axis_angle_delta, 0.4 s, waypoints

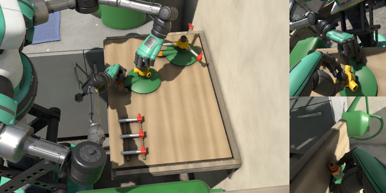R 417 138 39, 66 10 -75, -14 99 1, 25, tips 15 19 124, 15 75 125, 6 44 74, -10 40 66, -21 39 60. L 500 166 118, -1 -1 -100, 71 71 -1, 17, tips 15 -30 124, 24 -65 126, 6 -59 124, -10 -42 56, -22 -41 51. Base. Camera 435 -788 1191, 4 60 -80, 100 -6 1

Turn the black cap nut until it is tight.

right position: 0.0 0.0 0.0; thumb: 0.0 0.0 0.0; index: 0.0 0.0 0.0; middle: 0.0 0.0 0.0; ring: 0.0 0.0 0.0; little: 0.1 0.0 0.0
left position: -0.1 0.0 0.1; rotation: 0.25 0.12 -0.96 0.6; gripper: 0.2; thumb: 0.2 -1.2 -0.3; index: -0.2 0.9 -0.3; middle: 0.0 0.3 -0.1; ring: 0.0 -0.1 -0.1; little: 0.0 0.0 0.0
base: 0.0 0.0 0.0
